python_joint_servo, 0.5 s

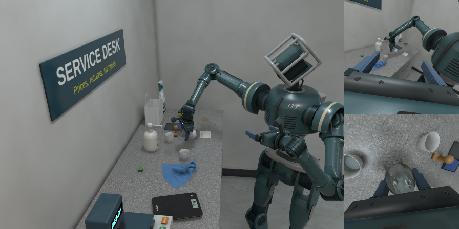R joints -20 113 -8 112 83 -67 -138, 337 -516 102, -6 -33 -94, -22 -92 34, 56. L joints 41 27 -9 110 -60 86 -39, 379 85 372, -23 -97 -10, -97 23 -4, 110. Torso joints 497. Camera 1342 832 958, -52 -76 -39, -82 58 -4
right.servo_j([-0.356, 1.966, -0.141, 1.947, 1.454, -1.171, -2.401])
right.gripper.move(0.056)
left.servo_j([0.715, 0.465, -0.158, 1.926, -1.043, 1.496, -0.672])
left.gripper.move(0.110)
torso.move(0.497)

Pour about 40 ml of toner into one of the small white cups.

right.servo_j([-0.212, 1.891, -0.288, 1.705, 1.640, -1.218, -2.423])
right.gripper.move(0.048)
